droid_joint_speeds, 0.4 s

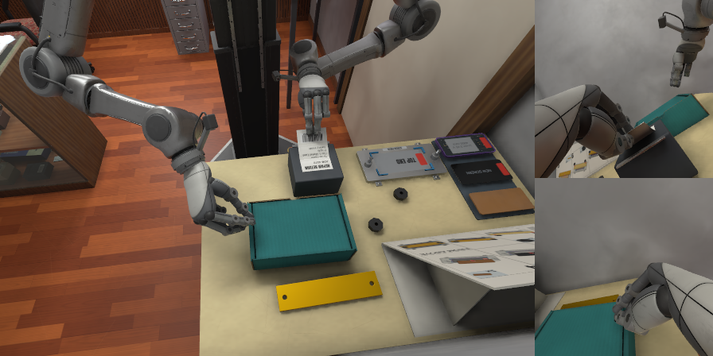R joints 14 42 -52 113 -9 -44 118, 579 -119 925, 28 68 -67, 92 -38 0, 0, tips 18 45 133, 26 55 136, 6 53 135, -11 45 65. L joints 7 39 -86 113 -79 -78 105, 370 87 913, 74 -9 -67, -66 8 -74, 0, tips 17 -43 133, 25 -57 134, 7 -57 135, -11 -44 67. Torso joints 850. Base. Camera 810 -116 1423, -54 10 -84, 22 98 -2

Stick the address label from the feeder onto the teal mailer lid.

[0.00, 0.00, 0.00, 0.00, 0.00, 0.00, 0.00, 1.00, 0.002, 0.002, -0.001, 0.000, 0.000, 0.000, 0.000, 0.000, 0.000, 0.000, 0.000, 0.000, 0.11, 0.00, 0.13, 0.55, 0.53, -0.06, -0.64, 1.00, 0.000, -0.013, -0.005, -0.002, 0.009, -0.003, -0.001, 0.008, -0.002, 0.000, -0.003, -0.008, 0.000, 0.000, 0.000, 0.000]
